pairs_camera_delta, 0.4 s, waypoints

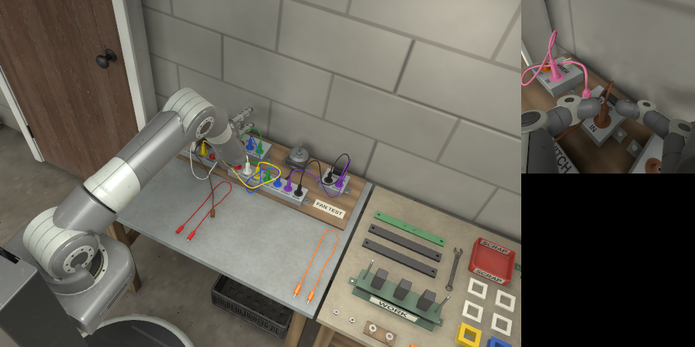R -160 -187 1682, -23 -45 86, 97 -20 16, 17, tips 0 -21 158, 30 124 157, 0 19 160, -30 122 159. Base. Camera 1289, 6 -64 -77

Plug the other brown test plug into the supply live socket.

position x=+12 y=-11 z=-86 rotation rx=-5.9 ry=+5.1 rz=+2.4 grip=+1 thumb thumb_x=+0 thumb_y=-1 thumb_z=+0 index index_x=+0 index_y=+1 index_z=-1 middle middle_x=+0 middle_y=+1 middle_z=+0 ring ring_x=+0 ring_y=+3 ring_z=-3 | base forward=+0 left=+0 turn_left=+0.0
